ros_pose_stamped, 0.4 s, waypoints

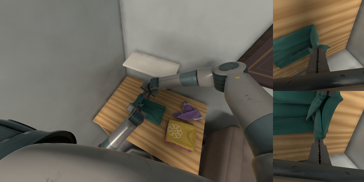R 627 77 133, 29 29 -91, 21 91 36, 3. L 488 110 134, 62 15 -77, 21 91 35, 3. Base. Head 14 54. Camera 127 17 867, 56 14 -81, 25 -97 0
right_pose: {position: {x: 0.6269, y: 0.0773, z: 0.1329}, orientation: {x: 0.132, y: 0.968, z: 0.167, w: 0.129}}
right_gripper: {position: 0.0030}
left_pose: {position: {x: 0.4876, y: 0.1101, z: 0.1342}, orientation: {x: 0.161, y: 0.927, z: 0.137, w: 0.310}}
left_gripper: {position: 0.0034}
base: {forward: 0.0000, left: 0.0000, turn_left: 0.000}
head: {pan: 0.249, tilt: 0.948}

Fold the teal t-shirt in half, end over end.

right_pose: {position: {x: 0.6306, y: 0.1080, z: 0.1334}, orientation: {x: 0.115, y: 0.970, z: 0.169, w: 0.129}}
right_gripper: {position: 0.0018}
left_pose: {position: {x: 0.4902, y: 0.1356, z: 0.1348}, orientation: {x: 0.146, y: 0.929, z: 0.146, w: 0.306}}
left_gripper: {position: 0.0020}
base: {forward: -0.0060, left: -0.0063, turn_left: -0.028}
head: {pan: 0.251, tilt: 0.948}
